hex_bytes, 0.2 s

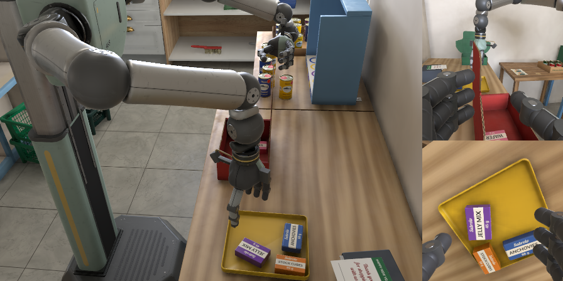R 49 707 711, 1 100 1, 54 -1 84, 92, tips 0 -56 145, 23 54 147, 0 54 146, -23 54 146. L 174 576 1245, -35 -1 -94, -94 1 35, 39, tips 0 29 145, 23 -28 146, 0 -28 147, -23 -28 147. Base. Camera 1642, -3 58 81, 100 5 0

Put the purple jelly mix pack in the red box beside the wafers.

73771C8258087FA86F452800800800800800800800800800800800800800800800800800800AF8800800800800800800800800800800800800800800800
